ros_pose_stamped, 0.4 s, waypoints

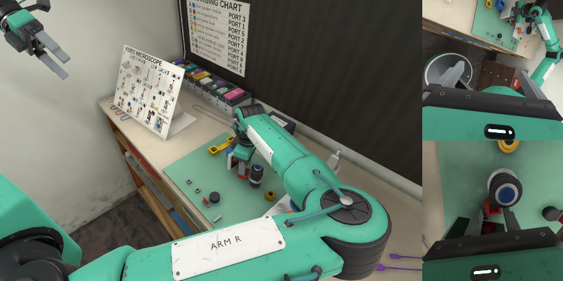R 614 -293 58, 0 0 -100, -100 -6 0, 41. L 405 145 406, 13 -64 -76, -17 -77 62, 110. Camera 132 -470 651, 62 40 -68, 52 -85 -3
right_pose: {position: {x: 0.6139, y: -0.2927, z: 0.0585}, orientation: {x: -0.727, y: 0.686, z: 0.000, w: 0.002}}
right_gripper: {position: 0.0408}
left_pose: {position: {x: 0.4050, y: 0.1455, z: 0.4062}, orientation: {x: 0.935, y: -0.060, z: 0.090, w: 0.337}}
left_gripper: {position: 0.1100}

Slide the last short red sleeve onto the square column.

right_pose: {position: {x: 0.6136, y: -0.2927, z: 0.0400}, orientation: {x: -0.727, y: 0.686, z: 0.000, w: 0.001}}
left_pose: {position: {x: 0.4050, y: 0.1452, z: 0.4062}, orientation: {x: 0.935, y: -0.060, z: 0.091, w: 0.337}}
